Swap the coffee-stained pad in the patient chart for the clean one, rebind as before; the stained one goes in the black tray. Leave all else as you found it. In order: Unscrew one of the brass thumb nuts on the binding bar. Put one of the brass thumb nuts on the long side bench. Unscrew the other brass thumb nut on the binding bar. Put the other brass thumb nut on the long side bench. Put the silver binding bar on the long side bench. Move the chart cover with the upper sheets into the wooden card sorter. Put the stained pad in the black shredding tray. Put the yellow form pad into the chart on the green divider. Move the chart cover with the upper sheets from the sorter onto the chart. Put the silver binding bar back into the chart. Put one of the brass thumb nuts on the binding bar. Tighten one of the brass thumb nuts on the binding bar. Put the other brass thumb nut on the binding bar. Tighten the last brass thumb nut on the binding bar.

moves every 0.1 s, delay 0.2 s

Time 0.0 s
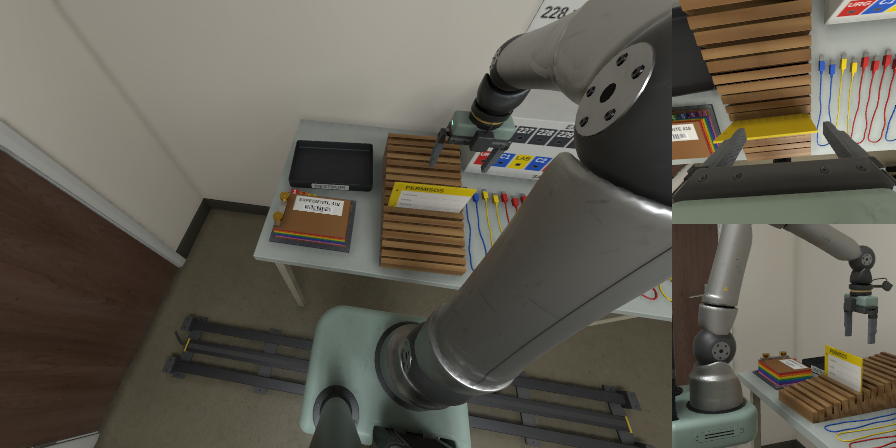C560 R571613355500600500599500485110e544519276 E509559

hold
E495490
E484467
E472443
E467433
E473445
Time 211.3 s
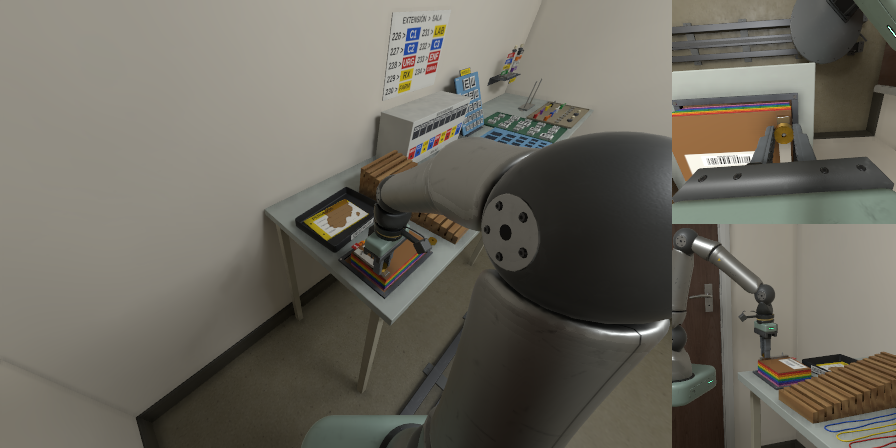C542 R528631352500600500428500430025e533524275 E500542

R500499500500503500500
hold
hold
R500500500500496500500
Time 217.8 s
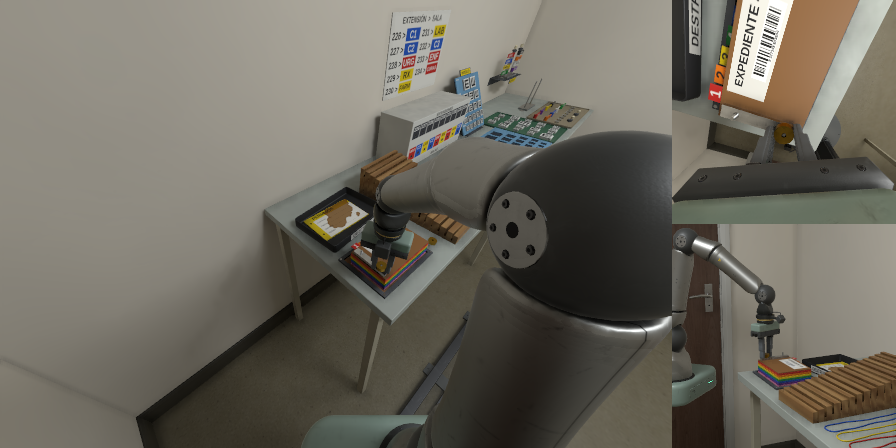C542 R528632352500600500587500451027e534524276 E500542

R501499499500534500500
R501500499500520500500
R501500500500509500500
R501500500
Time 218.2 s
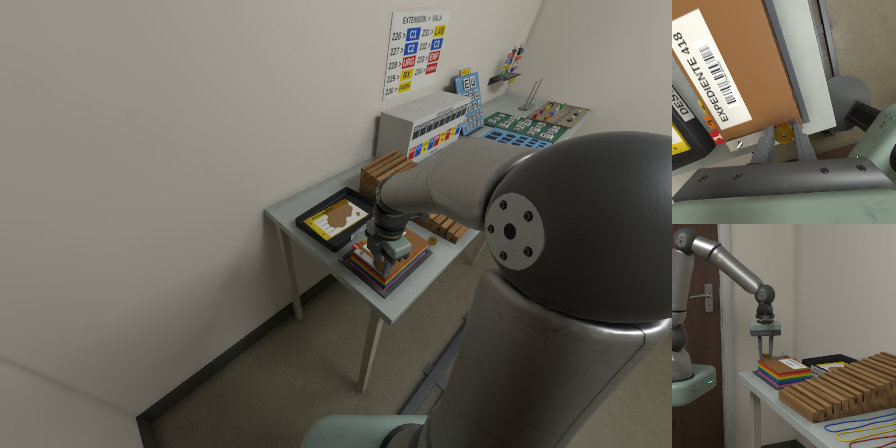C542 R528631352500600500544500410026e534524275 E500542

hold
hold
R501500500500502500516
hold
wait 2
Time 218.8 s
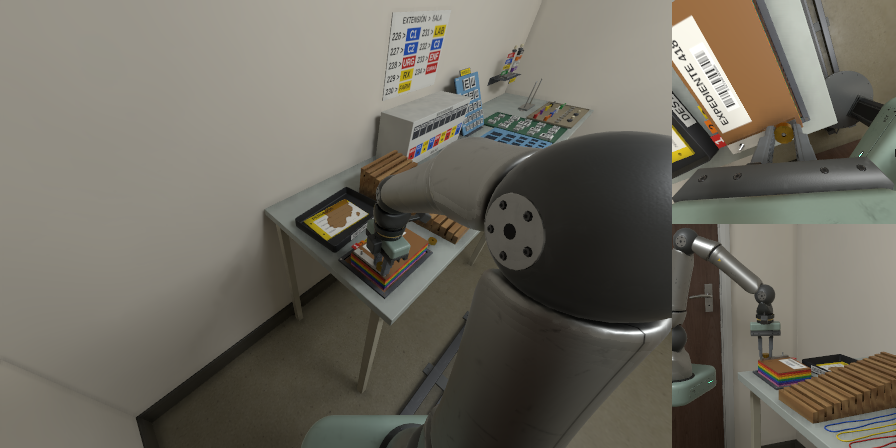C542 R528631352500600500540500408037e534524275 E500542

R499500500500496499500
R499500500500488499500
R500500500500476500500
R501500500499462500500
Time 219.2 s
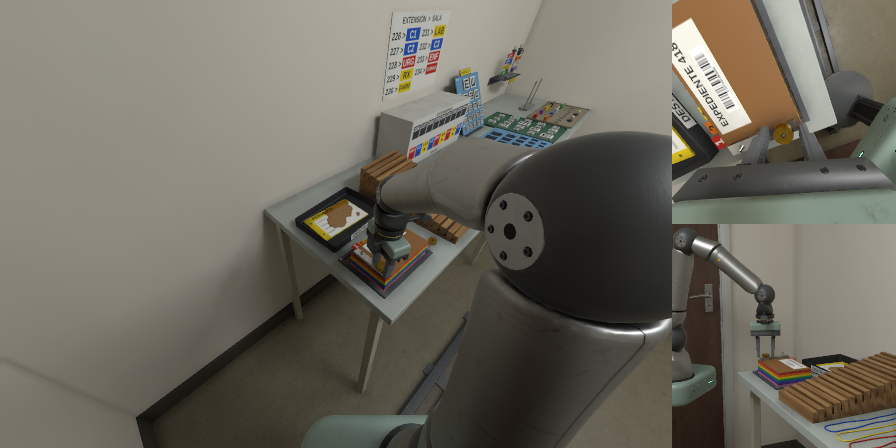C542 R528631352500600500542500409041e533524275 E500542

R500500500499453500500
R500500500500449500500
R500500500500447500500
R500500500500447500500
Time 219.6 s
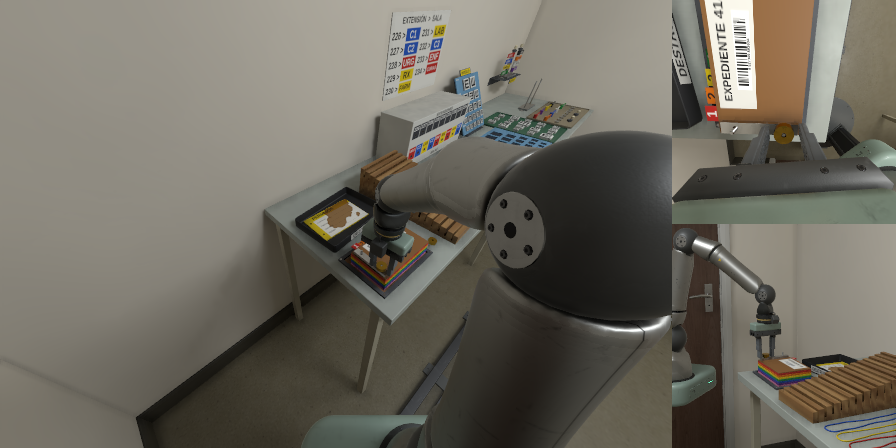C542 R528631352500600500582499443041e534524276 E500542

R500500500500449500500
R500500499500452500500
R500500500500462500500
R500500500500477500500
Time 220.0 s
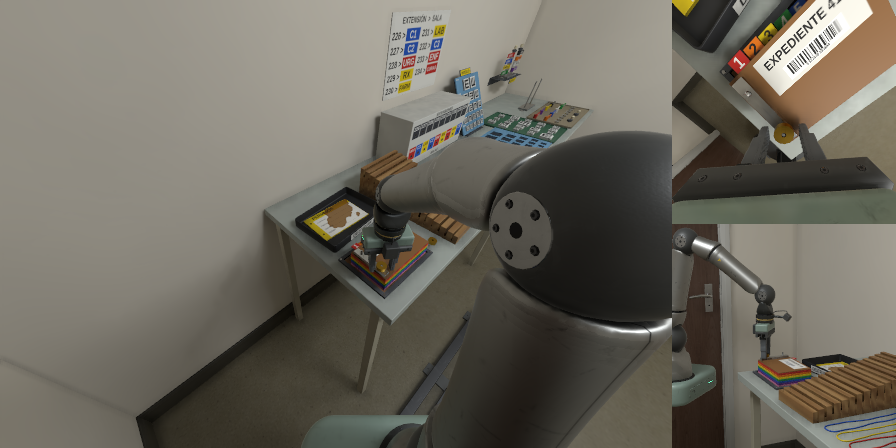C542 R528631352500600500598500520041e534524276 E500542

R500497500500489500500
R500491500
R502488502500498500500
R506488505500496500500
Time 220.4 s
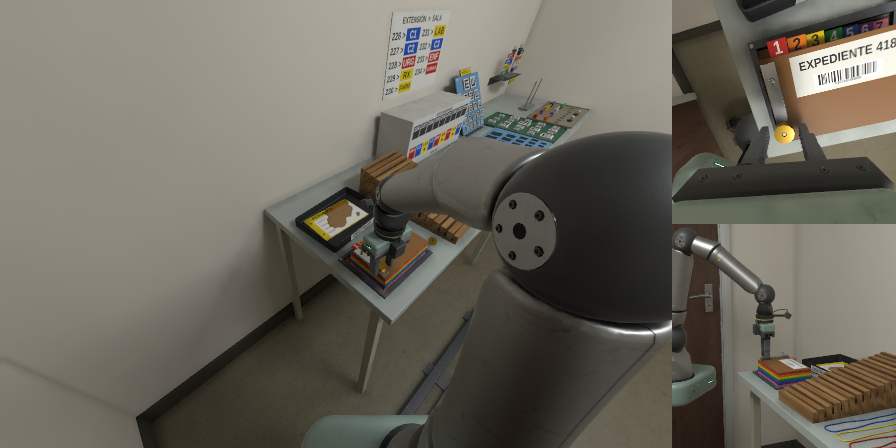C542 R528631352500600500583500556041e535524275 E500542

R514490512500492500500
R524490521500487500500
R533492527499483500500
R538495531500482500500e513507525
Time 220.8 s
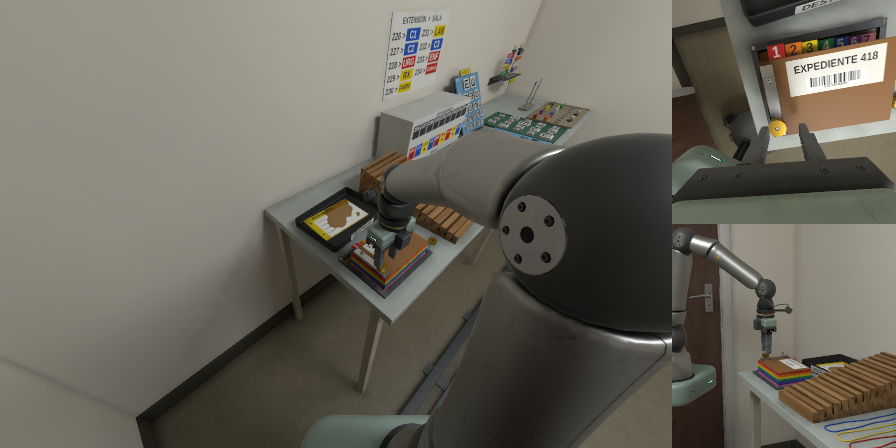C542 R531626355500600500578500563041e535524275 E500542

R540498532500483500500e516509528
R541501532500484500500
R540505533501484500500
R540508532501483499500
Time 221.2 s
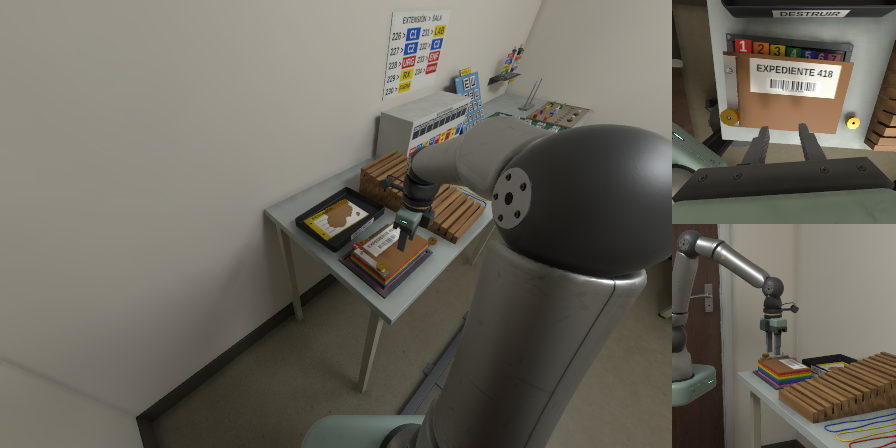C542 R547623368500600499559501581041e540527286 E500542

R538512530500483499500
R535517528500482500500
R530522523501482500500
R522524517501483500500
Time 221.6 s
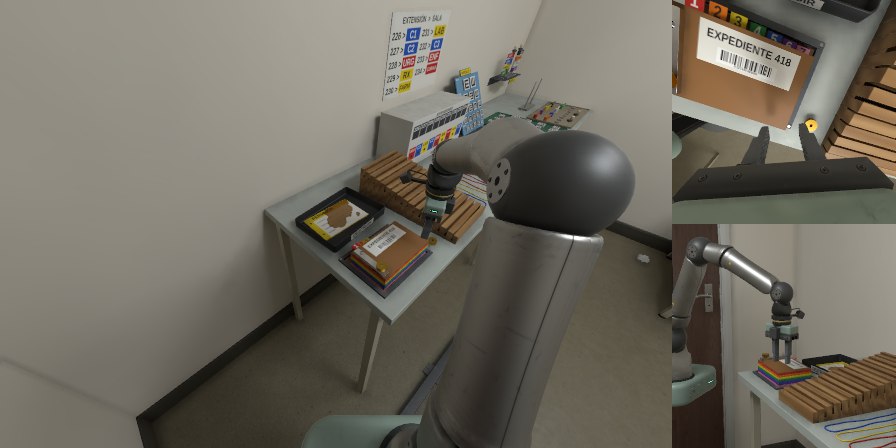C542 R563626380500600500539500592041e549534300 E500542

R512522510501487500500
R505516505500491499500
R501508501500495499500
R500503500
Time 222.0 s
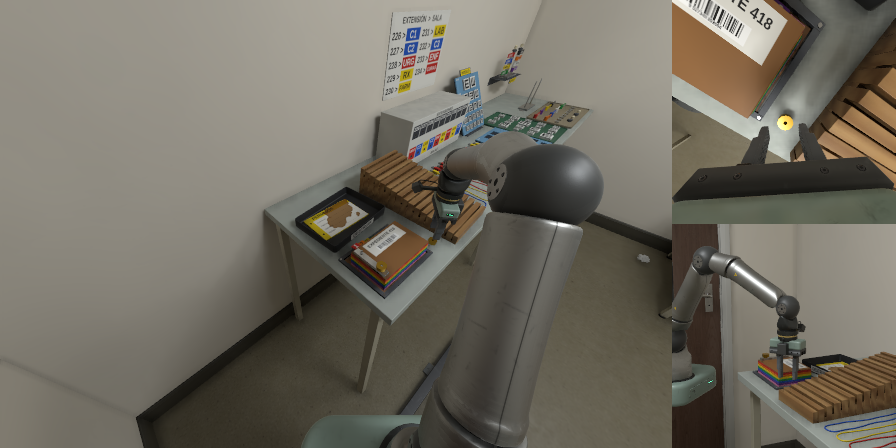C542 R575637389499600500512500599041e556541309 E500542

hold
hold
R500506500
R500513500
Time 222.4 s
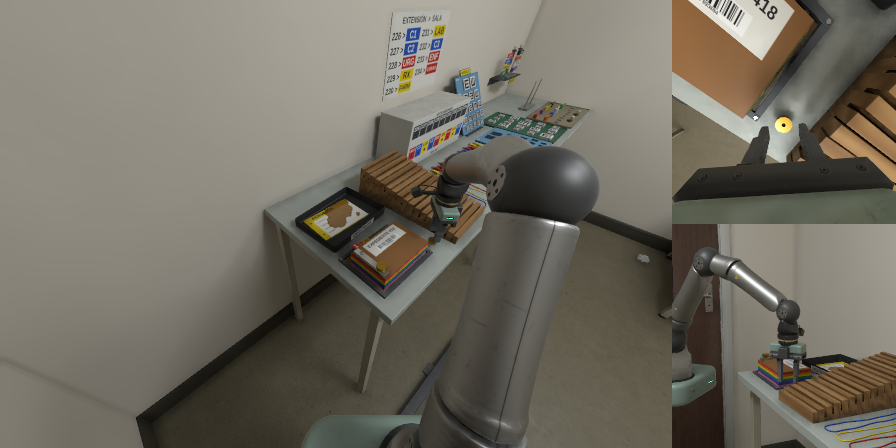C542 R576639390500600500507500600041e557542310 E500542

R500517500
R500517499
R500512499
R501505500
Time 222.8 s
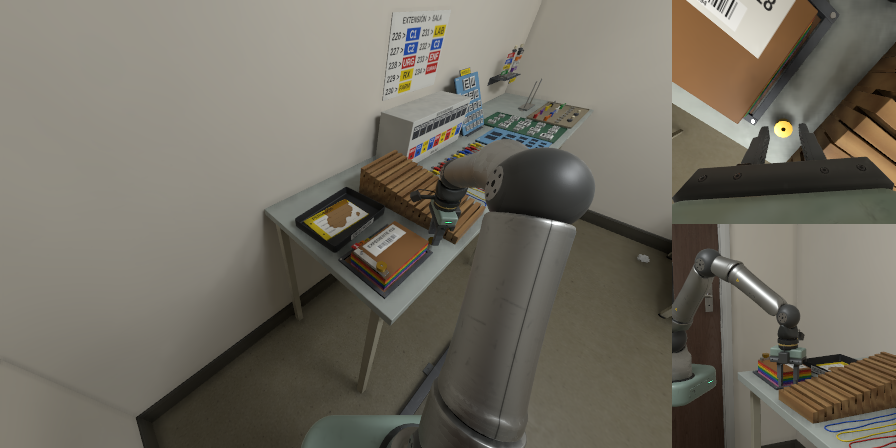C542 R576643390500600500508500600041e557543311 E500542

hold
hold
R500500500500500500460
hold
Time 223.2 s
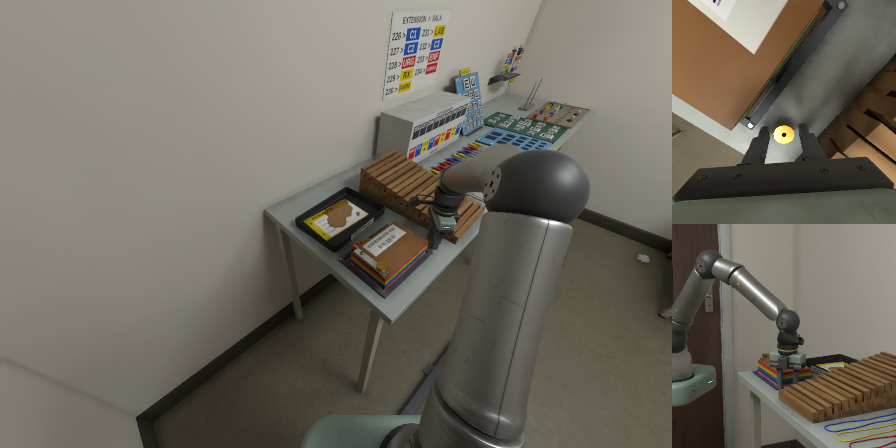C542 R576647390500600500508500600041e558544313 E500542

hold
hold
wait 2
R499492500500496500500
R498483499500491500500
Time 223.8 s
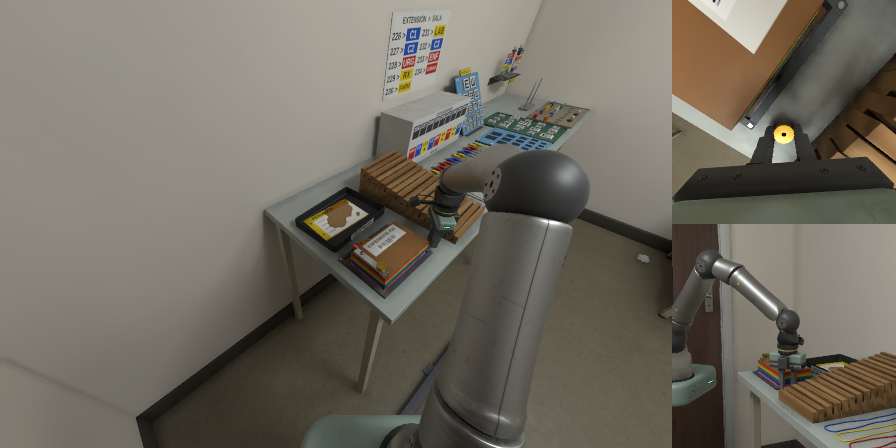C542 R576647390500600500508500600026e558544313 E500542

R495475498500487500500
R492472497500483501500
R487472496500482500500
R484475494500482500500
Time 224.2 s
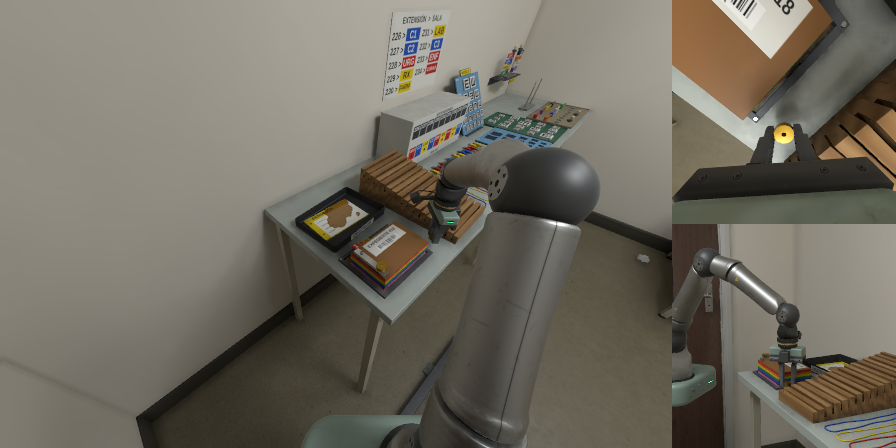C542 R575640389500600500495500600026e557542310 E500542

R480478493500482500500
R478481492500482500500
R475483491500481500500
R473485490500481500500
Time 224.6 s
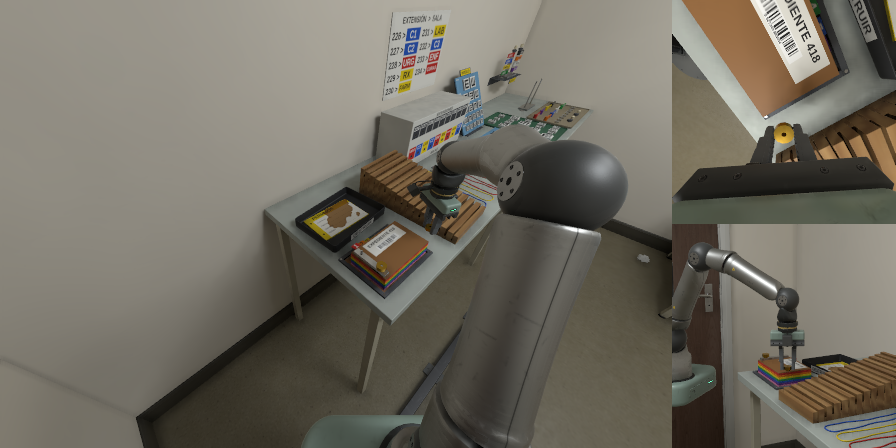C542 R568629387500600500468500595026e555537303 E500542

R471488489500482500500
R470490488499482500500
R469492488499482501500
R468494487500482501500
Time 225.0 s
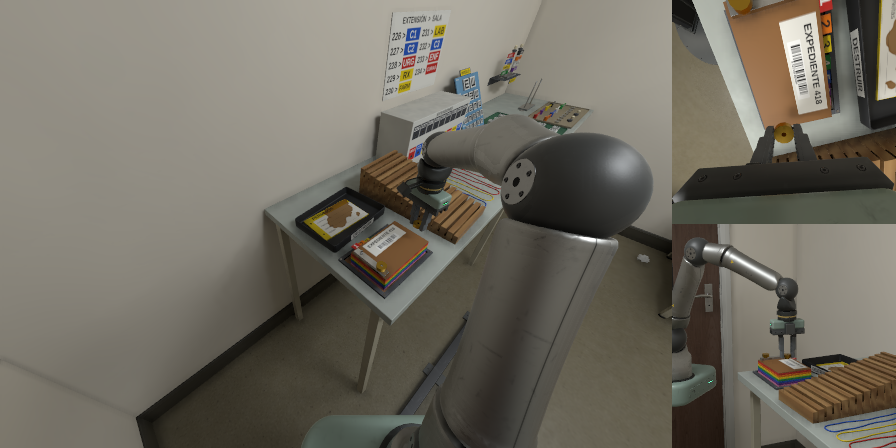C542 R556622382500600501442500581026e551533297 E500542

R468495487500482500500
R468496487500482500500
R469498487500482500500
R470499487500482500500
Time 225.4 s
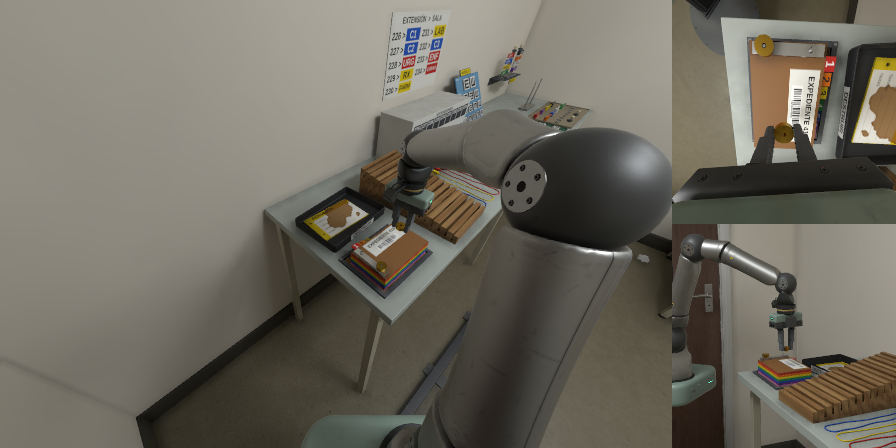C542 R543620377500600500424500564026e546530292 E500542

R472500487500482500500
R474501487500482500500
R476502487500482500500
R478502488499482501500
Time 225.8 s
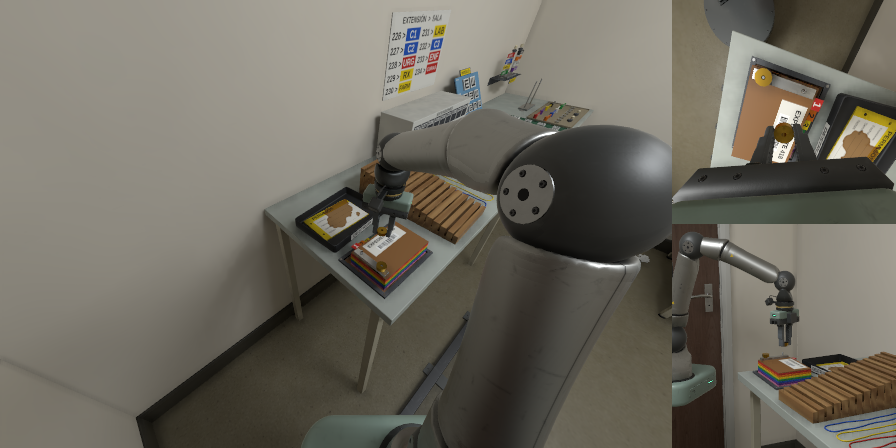C542 R528619371500600500407500537026e543528287 E500542

R481502489500482501500
R486502491500484500500
R491501494500489500500
R496501497500495500500
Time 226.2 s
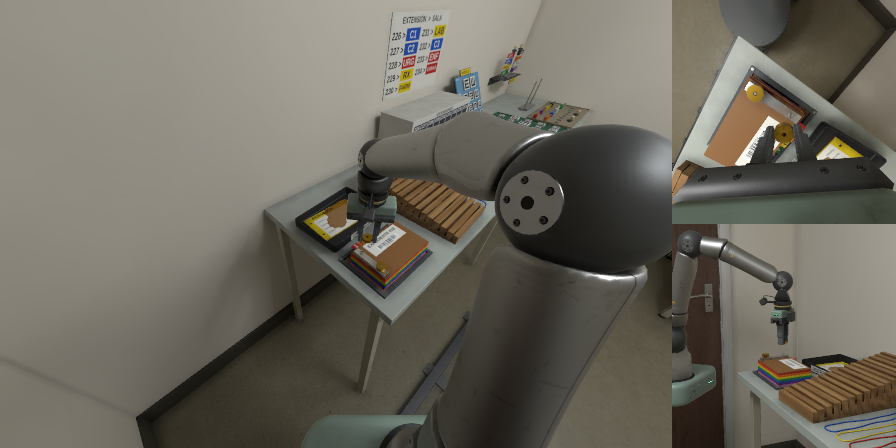C542 R518620366500600500400500510026e541527284 E500542

hold
hold
R500500500500500500500
hold
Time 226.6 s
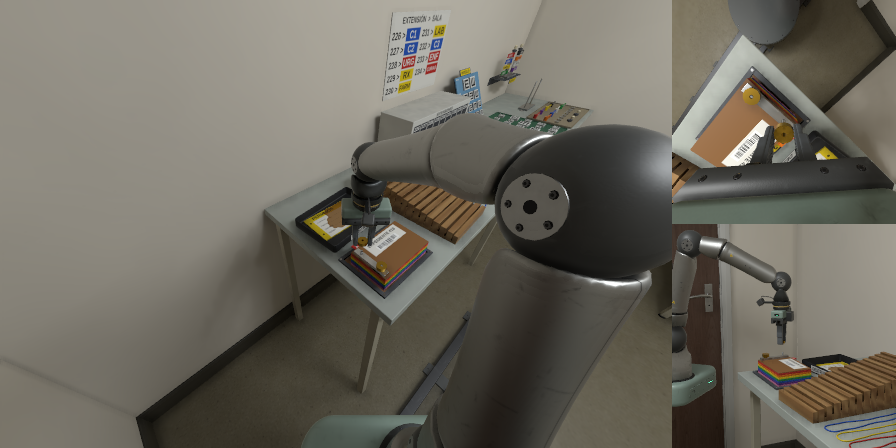C542 R516620364500600500400500499026e540527284 E500542

R500501500
R501506501
R501511502
R501515503
R500516503
R500513502
